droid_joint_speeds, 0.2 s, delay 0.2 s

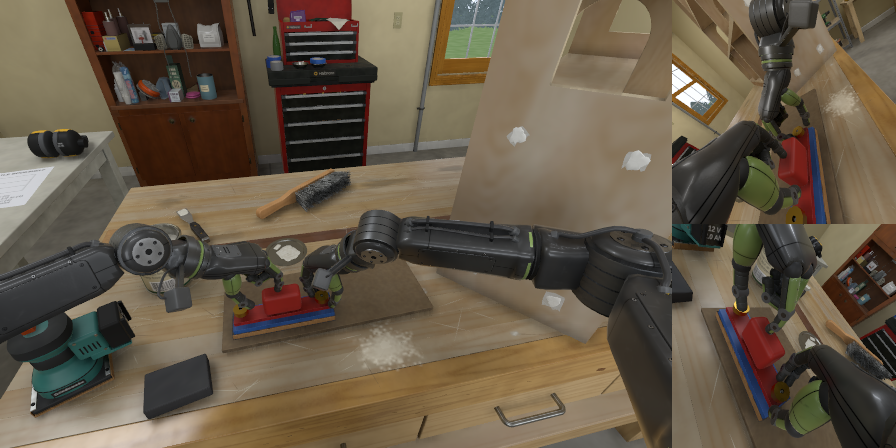R joints 82 39 -91 99 64 -52 33, 533 -83 62, 0 0 -100, 81 58 0, 33, tips 15 23 124, 24 71 125, 6 71 125, -10 40 65, -22 39 59. L joints 80 38 -87 91 103 -40 -27, 524 28 101, 7 -22 -97, -33 92 -24, 25, tips 15 -19 124, 15 -74 125, 6 -43 74, -10 -40 66, -22 -39 59. Torso joints 427. Base. Head -12 36. Camera 107 -19 552, 79 -17 -59, -21 -98 0

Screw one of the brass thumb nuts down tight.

[0.00, 0.00, 0.00, 0.00, 0.00, 0.00, 0.00, 0.77, 0.001, 0.007, 0.005, 0.000, -0.016, 0.000, 0.000, -0.013, 0.000, 0.000, 0.000, 0.000, 0.000, 0.000, 0.000, 0.00, 0.00, 0.00, 0.00, 0.00, 0.00, 0.00, 0.76, 0.000, 0.000, 0.000, 0.000, 0.000, 0.000, 0.000, 0.000, 0.000, 0.000, 0.000, 0.000, 0.000, 0.000, 0.000, 0.000, 0.000, 0.000, 0.00, 0.00, 0.00]
